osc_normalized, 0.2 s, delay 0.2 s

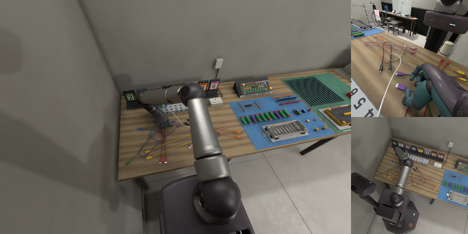R 541 72 25, 14 -45 -88, -95 -31 0, 13, tips 17 27 106, 18 67 108, 7 43 74, -10 40 66, -21 40 59. Base. Camera 17 140 763, 60 -12 -79, -19 -98 0

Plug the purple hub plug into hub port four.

[0.004, -0.002, -0.042, 0.001, 0.002, -0.007, 0.73, 0.000, 0.000, 0.000, 0.000, 0.000, 0.000, 0.000, 0.000, 0.000, 0.000, 0.000, 0.000, 0.000, 0.000, 0.000, 0.000, 0.000, 0.000]
